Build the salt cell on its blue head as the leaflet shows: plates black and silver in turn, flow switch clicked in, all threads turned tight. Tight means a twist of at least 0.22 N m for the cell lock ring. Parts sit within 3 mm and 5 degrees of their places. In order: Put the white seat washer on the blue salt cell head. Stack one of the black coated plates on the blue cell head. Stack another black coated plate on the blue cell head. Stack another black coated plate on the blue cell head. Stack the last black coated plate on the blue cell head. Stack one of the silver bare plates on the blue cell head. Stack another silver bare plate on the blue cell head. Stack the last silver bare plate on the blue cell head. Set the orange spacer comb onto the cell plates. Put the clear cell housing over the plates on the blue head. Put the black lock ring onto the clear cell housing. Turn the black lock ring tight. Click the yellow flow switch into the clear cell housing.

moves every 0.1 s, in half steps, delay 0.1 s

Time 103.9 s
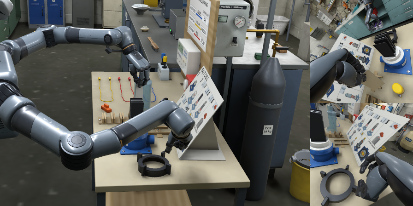C523 R525691601469593521555500584007t517530607i525562609m506544575r487540567e452654525 L490660687511599506426504567000t516460623i524447625m506447624r487458557e385626728

L433482434501554496500
L433484434501554496500
L440486436499552496500
L450488437499548496500
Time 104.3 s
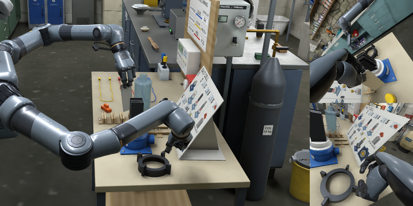C523 R525691601469593521555500584007t517530607i525562609m506544575r487540567e452654525 L476656672517598503458504590000t516460623i524447625m506447624r487458557e381626730

L467494440499542496500
L484498443499534499500e527504488
L498502449499520501500
L505502459500508500500
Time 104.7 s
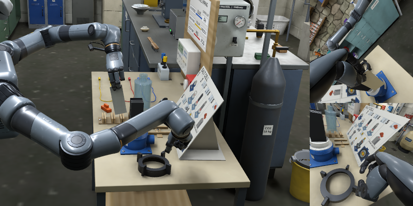C523 R525691601469593521555500584007t517530607i525562609m506544575r487540567e452654525 L469655660521598497488506599000t516460623i524447625m506447624r487458557e385627729

L503504475
L500500492
hold
hold
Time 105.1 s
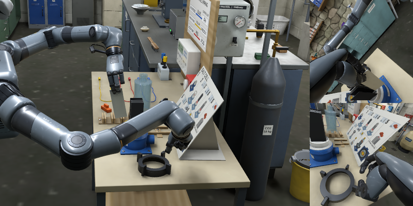C523 R525691601469593521555500584007t517530607i525562609m506544575r487540567e452654525 L470655654521598496491505599000t516460623i524447625m506447624r487458557e388627727

L525500503497502500500
L551500506494502500500
L564502508
L562504509
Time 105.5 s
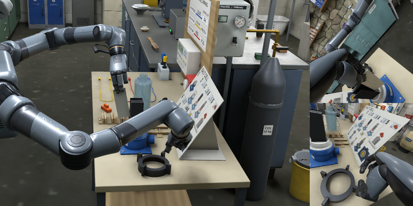C523 R525691601469593521555500584007t517530607i525562609m506544575r487540567e452654525 L474655654520598494492508599000t516460623i524447625m506447624r487458557e392629725

L545508506
L525510503e516498487
L510510502500500497500
L503510500
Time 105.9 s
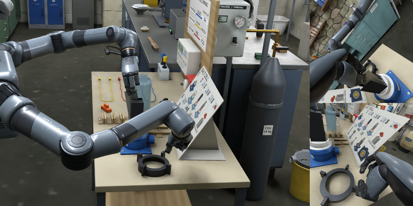C523 R525691601469593521555500584007t517530607i525562609m506544575r487540567e452654525 L485657656520598493492508599000t516460623i524447625m506447624r487458557e398630720

L499510501
L497508500
L494504500
L493502499
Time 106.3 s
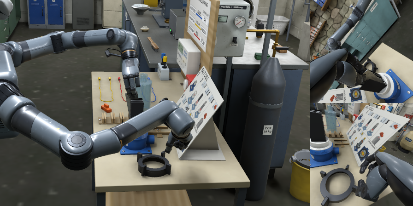C523 R525691601469593521555500584007t517530607i525562609m506544575r487540567e452654525 L485659656521598493492509599000t516460623i524447625m506447624r487458557e398630720

L493500499
L497500500500500503500
L508502503500500511500
L520504503498500518500
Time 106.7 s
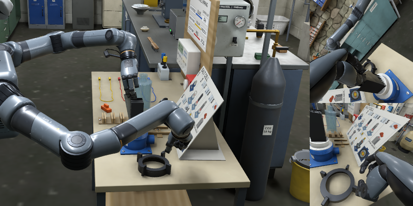C523 R525691601469593521555500584007t517530607i525562609m506544575r487540567e452654525 L484659656520598493492508599000t516460623i524447625m506447624r487458557e398631721

L527504502497500520500
L528504503498500518500
L524502505498500516500
L520502503498500513500
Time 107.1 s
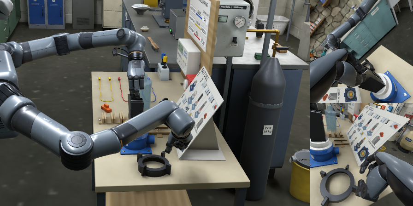C523 R525691601469593521555500584007t517530607i525562609m506544575r487540567e452654525 L488660656507599492491509599000t516460623i524447625m506447624r487458557e405631714

L510502502499500507500
L503500500500500503500
hold
hold
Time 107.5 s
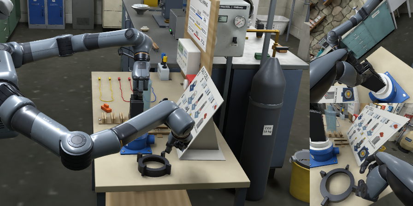C523 R525691601469593521555500584007t517530607i525562609m506544575r487540567e452654525 L491661657500600490491510599000t516460623i524447625m506447624r487458557e409630710

L500498500t502487495i499508496m500506497r500499499
Lt501496499i500503499m500502499r500499500
Lt500501500i500499500m500499500r500501500
Lt500501500i500499500r500501501
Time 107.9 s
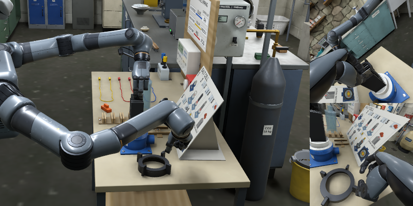C523 R525691601469593521555500584007t517530607i525562609m506544575r487540567e452654525 L491660657501600491491509599000t517461623i524446625m506447624r486457557e409630710

Lt500501500i500498500m500498500
Lt500502500i500498500m500498500
Lt500505500i501493500m500494500r500500501
L499496501t500511500i501489500m500489500r500501505
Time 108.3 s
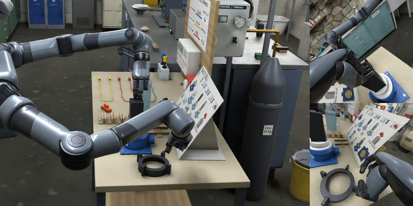C523 R525691601469593521555500584007t517530607i525562609m506544575r487540567e452654525 L491660657501600491491509599001t516462623i524444625m506445625r487458557e409630710

L499472504500496500500t500516500i501485500m500484500r500501505
L496446510500490500500t500512500i501488500m500487500r500501506
L484446530501476501500r500500505e467470532
L473466552501462501500e441476557
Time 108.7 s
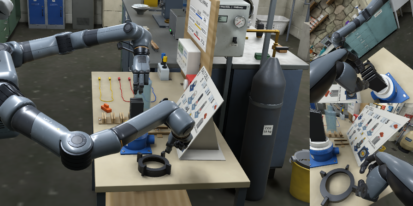C523 R526691601469593521555500584007t517530607i525562609m506544575r487540567e452654525 L490653658501600491485509598033t516478624i526428625m506428625r487460564e408628710

L467496569501454499500r500500502e423488570
L464522575503450500500
L464536575501448501500
L464538572501446501500
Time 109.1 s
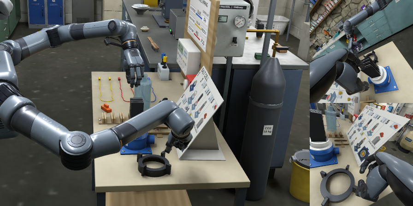C523 R525691602469593521555500584007t517530607i525562609m506544575r487540567e452654525 L483653673504600493452507588036t516479623i526427625m506427625r487460567e393625724

L464538572501446501500
R499500499 L465538570501448501500
L465540570501448501500
L465540570501448501500
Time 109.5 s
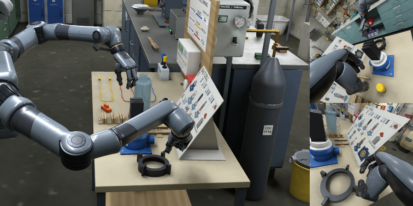C523 R525691601469593521555500584007t517530607i525562609m506544575r487540567e452654525 L476662688505600496422506562036t516479623i526427625m506427625r487460567e374624733

L464538572501448504500e429482510
L464538572501448504500
R500500500 L467538572501448501500
L467540572501448501500
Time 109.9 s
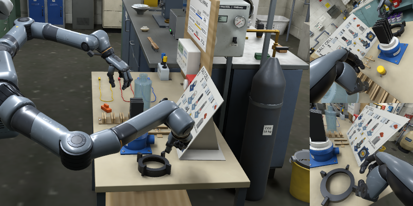C523 R525691601469593521555500584007t517530607i525562609m506544575r487540567e452654525 L468670704504600498404504528036t516479623i526427625m506427625r487460567e358621735

L465538573500448503500
L465538573500446503500
L467540572500446503500
L465540570500448503500
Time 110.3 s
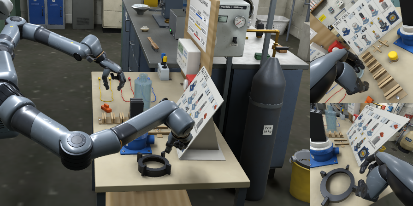C523 R525691601469593521555500584007t517530607i525562609m506544575r487540567e452654525 L461679720502600499401502488036t516479623i526427625m506427625r487460567e348621736

L467544569500448503500
L470548566500448503500
L475550555501454501500
L481552541501462501500
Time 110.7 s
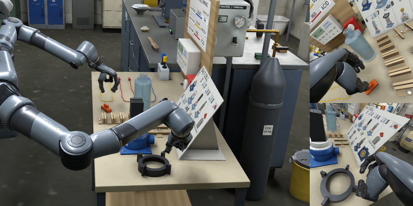C523 R525691601469593521555500584007t517530607i525562609m506544575r487540567e452654525 L454688734501600499412500452036t516479623i526427625m506427625r487460567e343622735

L487552524501476501500
L491548514501490501500
L497530506
L499510501
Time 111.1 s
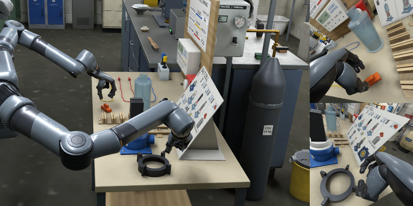C523 R525691601469593521555500584007t517530607i525562609m506544575r487540567e452654525 L451699739500600500420500440036t516479623i526427625m506427625r487460567e344626736

hold
hold
L500518497500498500500t501497500i500503500m500503500
L499536493499496499500t501495500i499506500m500505500
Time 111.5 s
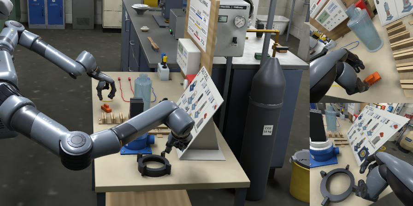C523 R525691601469593521555500584007t517530607i525562609m506544575r487540567e452654525 L451699739500600500420500440036t516479623i526427625m506427625r487460567e344627736

L499542493m500505500
L499536499t500496500i499506500m500505500e510510502
L500524500t500496500i499506500m500505500
L501508499500500500500i499506500m500505500
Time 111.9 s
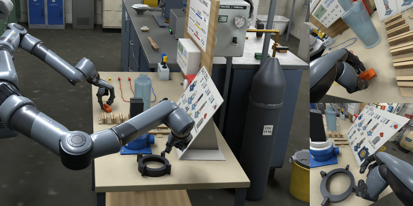C523 R525691601469593521555500584007t517530607i525562609m506544575r487540567e452654525 L451708739500600500421500438023t517474623i525434625m506433625r487460567e346630737

Lt500496500i499506500m500505500
Lt500496500i499506500m500505500
Lt500496500i499506500m500505500
Lt500496500i499507499m500505500
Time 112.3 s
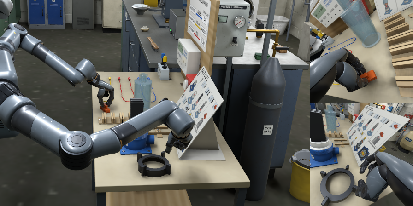C523 R525691601469593521555500584007t517530607i525562609m506544575r487540567e452654525 L451708738500600500421500438012t517469624i525442625m506440625r487460567e347630737

Lt499500500m500505500
Lt500498499i500503499m500501499
Lt501492498i500503499m500502499r500500499
Lt502487496i500505498m500503498r500500497
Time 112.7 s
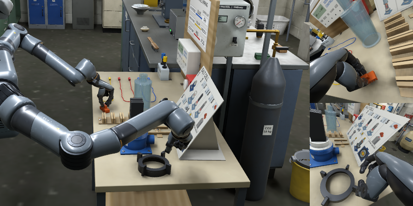C523 R525691601469593521555500584007t517530607i525562609m506544575r487540567e452654525 L451708738500600500421500438010t517470624i524445625m506443625r487460567e347630737

L500494500t501486496i500506498m500504498
L500466497500502500500i499508497m500505497r500500497
L504432493500504500500r500500497
L509402483501510499500r500500497
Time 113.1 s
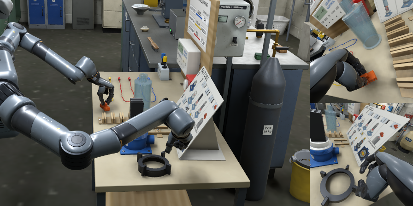C523 R525691601469593521555500584007t517530607i525562609m506544575r487540567e452654525 L452703738500600500421500439008t517467623i524444625m506442624r487460563e346629737

L513384473501514499500m500505498r500500497
L517380463500516500500
L522382454500516500500t502488497r500499497
L526388447501516499500
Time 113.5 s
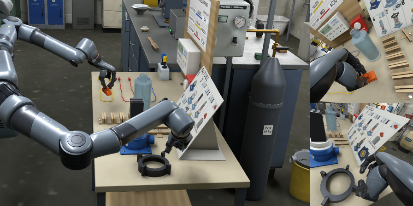C523 R525691601469593521555500584007t517530607i525562609m506544575r487540567e452654525 L455679732501600500415501447008t517467623i524444625m506442624r487460560e343622735

L532396435501516499500
L539410420500516500500r500499499e552488499
L545428406500516500500e568490498
L549454396501516499500
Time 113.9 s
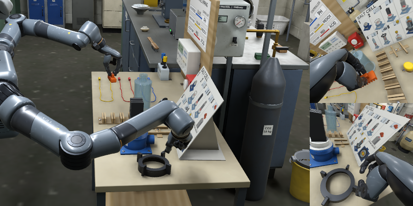C523 R525691601469593521555500584007t517530607i525562609m506544575r487540567e452654525 L462659716502600500409502458007t517467623i524444625m506443624r487458557e350618735

L554474389501516499500
L557488386501516499500
L555492385500516497500e595504477
L554492383500516497500
